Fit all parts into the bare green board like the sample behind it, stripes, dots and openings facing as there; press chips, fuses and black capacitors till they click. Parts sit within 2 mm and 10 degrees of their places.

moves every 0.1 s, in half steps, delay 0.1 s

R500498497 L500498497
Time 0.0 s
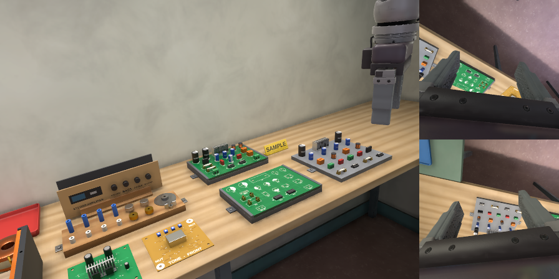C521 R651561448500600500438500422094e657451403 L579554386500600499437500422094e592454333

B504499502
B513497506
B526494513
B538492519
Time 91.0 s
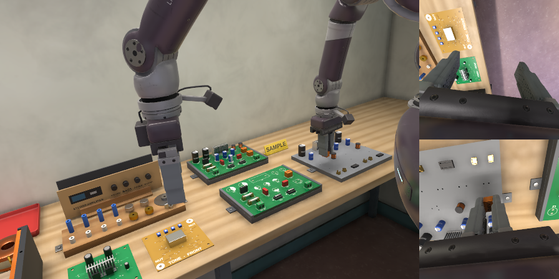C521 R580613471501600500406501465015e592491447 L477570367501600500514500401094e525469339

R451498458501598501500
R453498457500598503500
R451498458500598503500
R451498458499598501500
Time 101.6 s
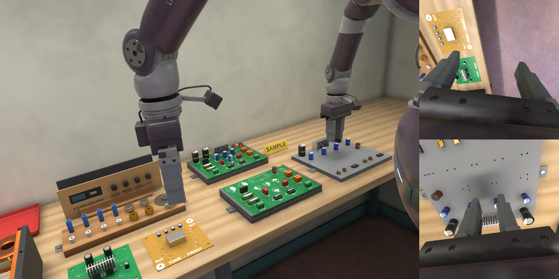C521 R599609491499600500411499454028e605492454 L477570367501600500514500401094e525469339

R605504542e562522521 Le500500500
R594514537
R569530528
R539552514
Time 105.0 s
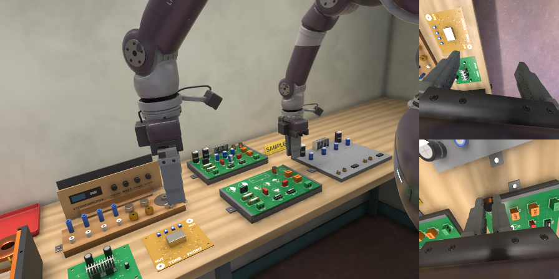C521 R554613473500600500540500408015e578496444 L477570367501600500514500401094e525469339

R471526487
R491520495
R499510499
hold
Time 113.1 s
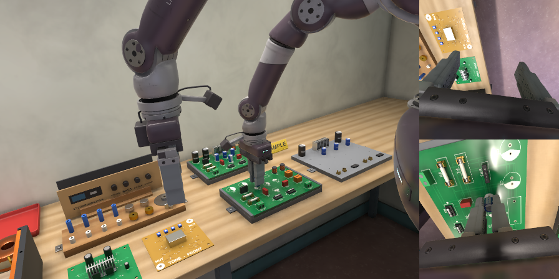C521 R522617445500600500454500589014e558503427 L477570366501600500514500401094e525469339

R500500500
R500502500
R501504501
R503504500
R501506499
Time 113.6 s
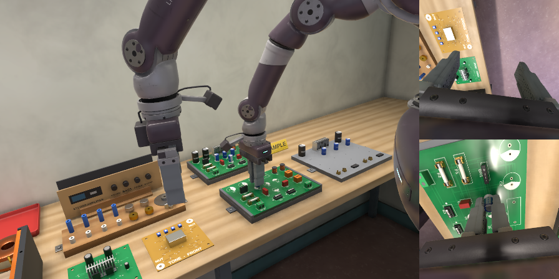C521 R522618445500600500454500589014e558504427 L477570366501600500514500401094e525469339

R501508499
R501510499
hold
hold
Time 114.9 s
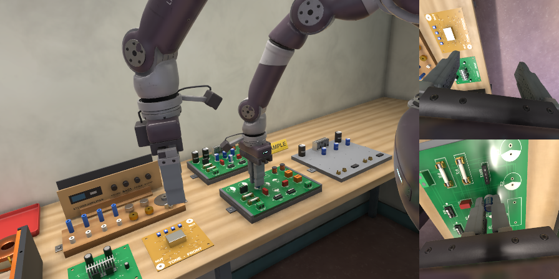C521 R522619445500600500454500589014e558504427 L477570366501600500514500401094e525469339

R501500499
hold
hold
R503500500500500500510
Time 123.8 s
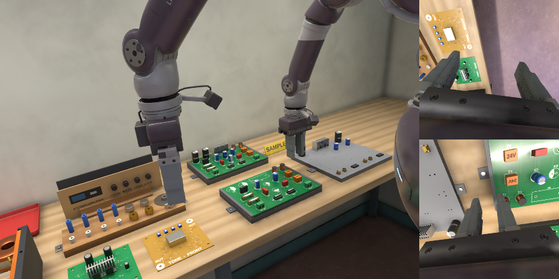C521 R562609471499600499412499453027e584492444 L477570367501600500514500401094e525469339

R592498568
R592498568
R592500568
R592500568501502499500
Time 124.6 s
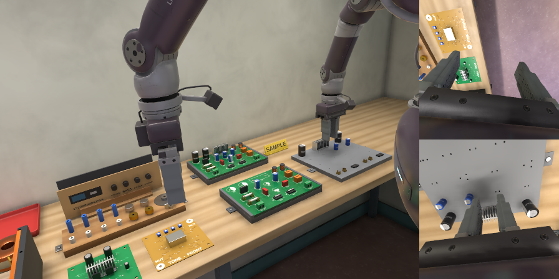C521 R597610497499600499411498454027e605496458 L477570367501600500514500401094e525469339

R528542517
R509550505
R503544500
R501528499503500500500
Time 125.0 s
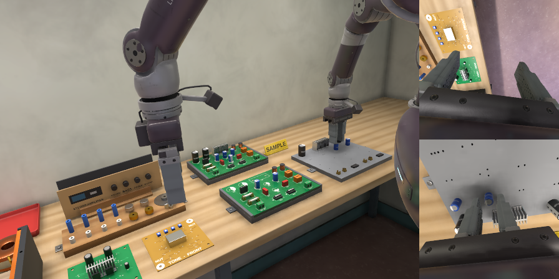C521 R604617503499600499411499454027e609504463 L477570367501600500514500401094e525469339

R500512497
hold
hold
hold
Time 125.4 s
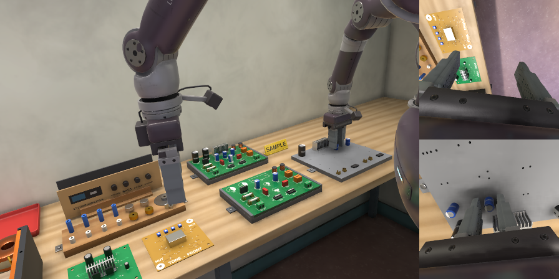C521 R604621503499600500411499454027e609507463 L477570367501600500514500401094e525469339

R501498499500500500473
hold
hold
hold
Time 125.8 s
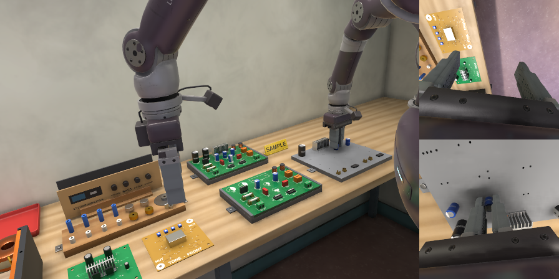C521 R604622503499600500411499454014e609507464 L477570367501600500514500401094e525469339

R500488497
R500470497
R488448489
R471430476
R449430458
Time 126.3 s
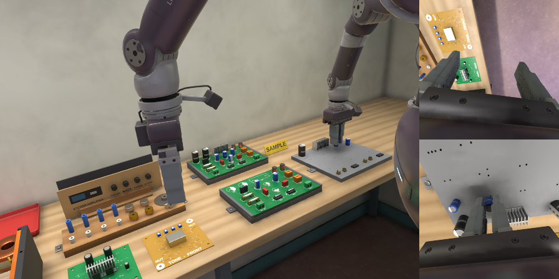C521 R602614502499600501411500454014e607499460 L477570367501600500514500401094e525469339

R429444444
R415466433
R409484431
R408496429
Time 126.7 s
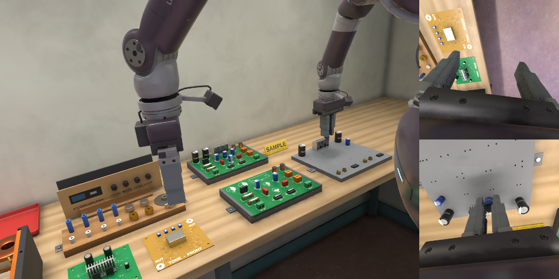C521 R589605492500600501411500454014e601491453 L477570366501600500514500401094e525469340

R406498428
R406498425
R407498426
R406498428
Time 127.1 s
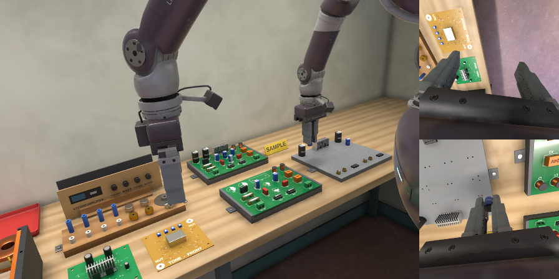C521 R568605476500600501411500454014e586488444 L477570367501600500514500401094e525469340

R406498428e447508454 Le497502500
R406500428
R408502429
R409508431
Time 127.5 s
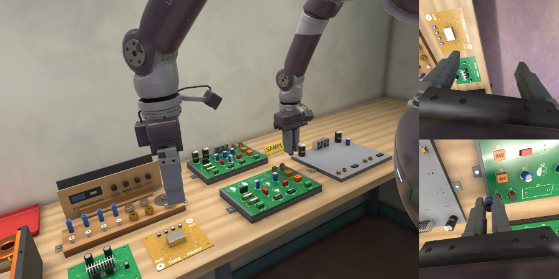C521 R551604464500600500411500454014e578489437 L477570367501600500514500401094e525469340

R413516435
R431530445
R453542463
R476548478
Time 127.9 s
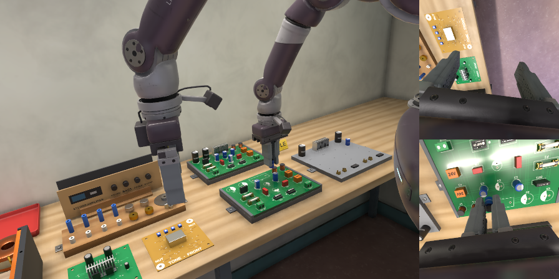C521 R532609450500600500411500454014e565496429 L477570366501600500514500401094e525469339

R491542492
R500530497
hold
hold
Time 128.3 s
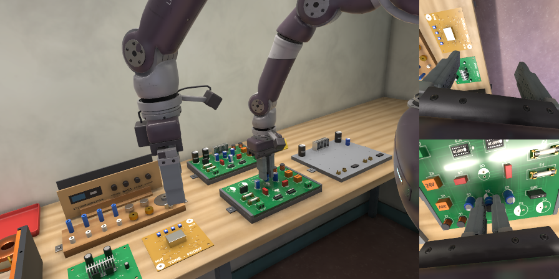C521 R530617449499600500411499454014e562501430 L477570366501600500514500401094e525469339

hold
R501500499
R500502500
R500502500
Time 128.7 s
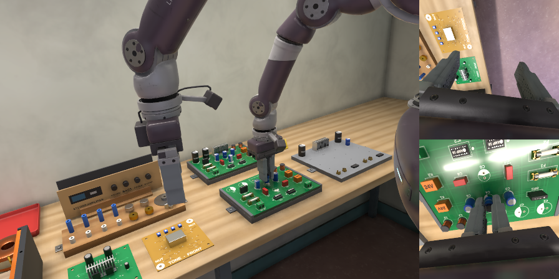C521 R530617449499600500411499454014e562501430 L477570366501600500514500401094e525469339

R501502499
R501506499
R501508499
hold
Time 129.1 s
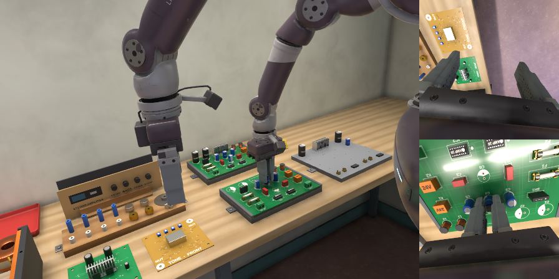C521 R530619449499600500411499454014e562502430 L477570366501600500514500401094e525469339

hold
R501500499
hold
R501498499500500500510
R501498499500500500507
hold
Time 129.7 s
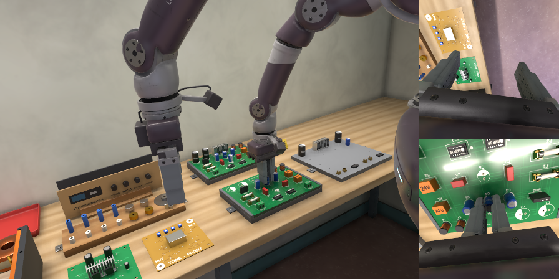C521 R530619449499600500411499454023e562503430 L477570366501600500514500401094e525469339

hold
R503496500
R503480500
R503464500
R513458506
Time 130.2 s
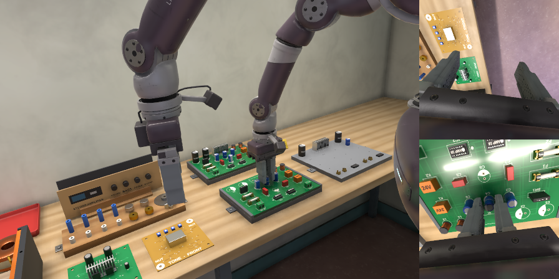C521 R530617449499600500411499454021e563500430 L477570366501600500514500401094e525469339

R531460520
R554472539
R576482553501500499506
R591492561
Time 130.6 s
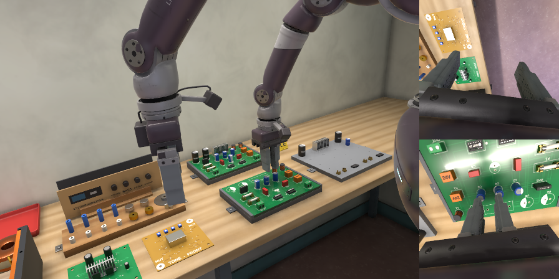C521 R538610454499600500411499454021e570494433 L477570366501600500514500401094e525469339

R596496564
R596498564
R595498565
R595500565
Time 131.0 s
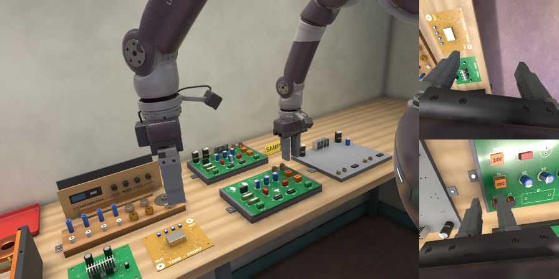C521 R557609468499600500411499454027e582492442 L477570366501600500514500401094e525469339

R596500566
R596498566
R596498566
R595498565
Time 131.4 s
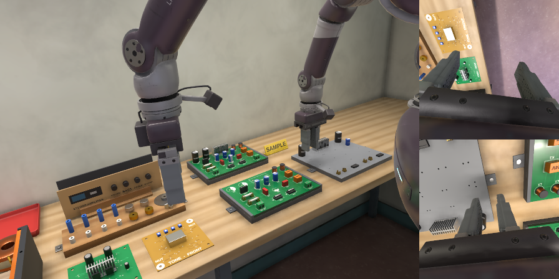C521 R577609482499600500411499454027e594492450 L477570367501600500514500401094e525469339

R595500565
R595498565
R596500566
R595500565
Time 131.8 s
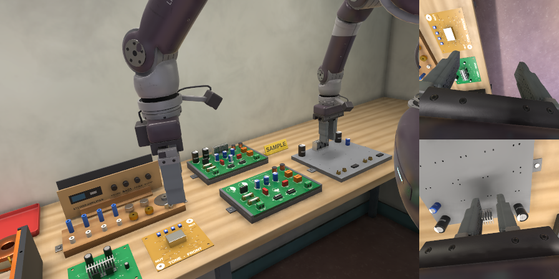C521 R594609493499600500411499454027e603494456 L477570367501600500514500401094e525469339

R594502564
R583506557
R569514546
R541532526
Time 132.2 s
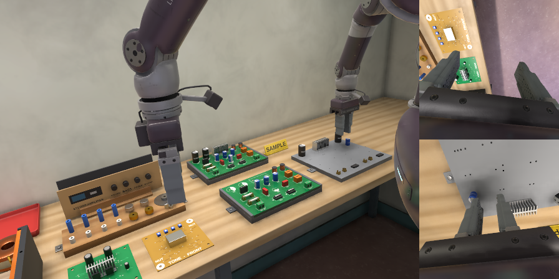C521 R614610508499600500411499454027e616501463 L477570367501600500514500401094e525469339

R517548511
R504550501
R501538499
R501518499
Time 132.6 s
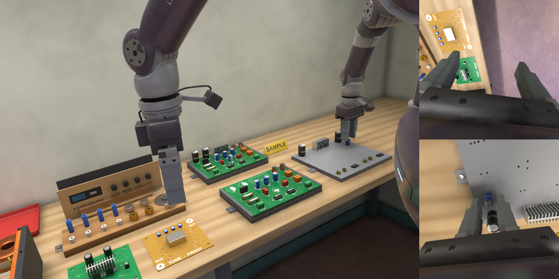C521 R618619510500600500411500454027e618508466 L477570367501600500514500401094e525469339

hold
hold
R500498497
R500498497500500500473
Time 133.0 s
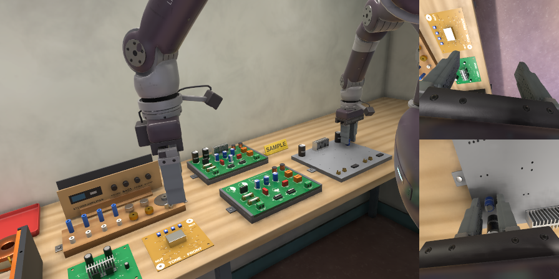C521 R618621510500600501411500454027e618510466 L477570367501600500514500401094e525469339

hold
R501498499
hold
R501494499
R500480497
R495460493
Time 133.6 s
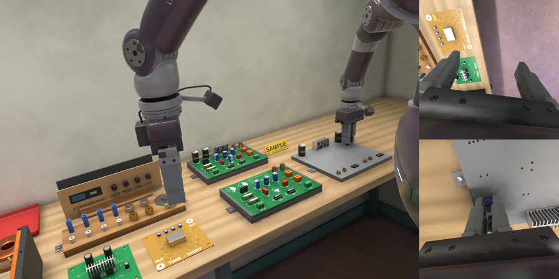C521 R618621510500600500411500454014e617509466 L477570367501600500514500401094e525469339

R481444480500502500500
R462440465500508500500
R440456448500522500500
R425478431499536501500
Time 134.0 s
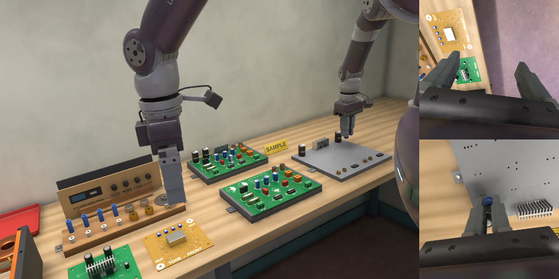C521 R614612507500600501410501456014e615500462 L477570367501600500514500401094e525469339

R416492423499546501500
R413496423499554501500
R411498422499558501500e446484459 Le500500500
R410498421499560501500
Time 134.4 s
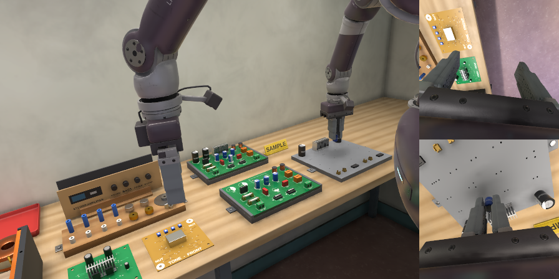C521 R595609491501600501400501491014e602492453 L477570367501600500514500401094e525469340

R411498419499560501500
R411498419499560501500
R411498422500560503500
R410500421500560503500
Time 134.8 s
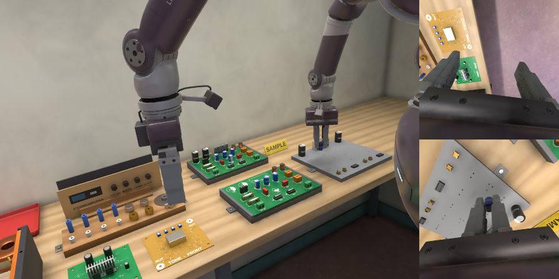C521 R576609475501600501406501533014e590490444 L477570367501600500514500401094e525469340

R410500421500560503500
R411498422499558501500
R411498422497558503500
R411498422497556503500
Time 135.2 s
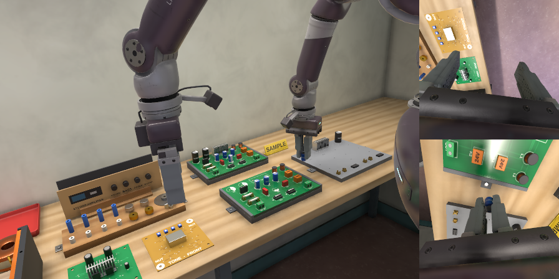C521 R558609459501600501428500569014e578490435 L477570366501600500514500401094e525469340

R411500422499546501500
R416504426499534501500
R431518437500520503500
R447530454500510503500
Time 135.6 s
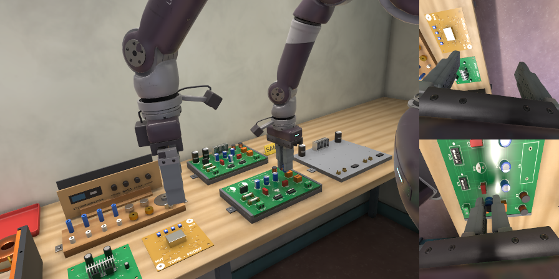C521 R542609446501600500449500586014e570491427 L477570366501600500514500401094e525469339

R472534474
R490532491
R500520497499500501500
hold
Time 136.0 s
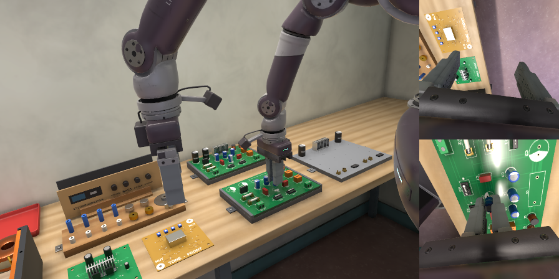C521 R535616440500600500453500588014e564497425 L477570366501600500514500401094e525469339

hold
hold
R500502500
R500504500
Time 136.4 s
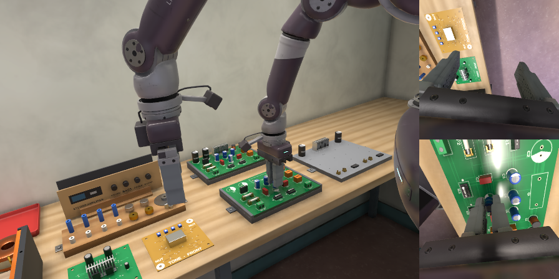C521 R534617440500600500453500588014e563498425 L477570366501600500514500401094e525469339

R500504500
R500502500
R501504499
R501508499
